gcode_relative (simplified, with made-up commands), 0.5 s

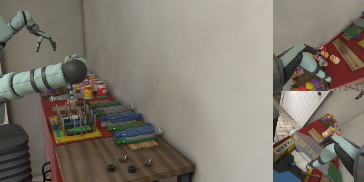R 415 -49 133, 0 -1 -100, 19 98 0, 48, tips 13 -2 105, 13 79 106, 5 37 53. L 398 250 341, 0 0 -100, -100 0 0, 81, tips 13 10 103, 18 -89 104, 3 -90 105. Base. Camera -54 -1397 506, 52 82 -25, 84 -54 -2

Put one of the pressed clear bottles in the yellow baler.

T1 G91 G1 X-0.7 Y-0.4 Z-11.4 A0.2 B0.2 C-0.6 S32.4
T2 G91 G1 X-0.1 Y-0.3 Z0.1
